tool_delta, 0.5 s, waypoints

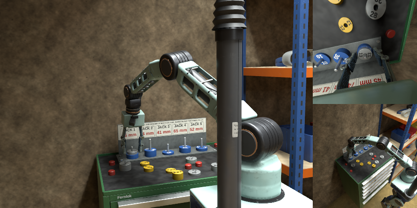R -126 385 1332, -7 98 19, -95 -1 -31, 62. Base. Camera 440, 0 13 99, 100 3 0

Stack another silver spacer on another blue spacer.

R525476463500500501500 B500500500
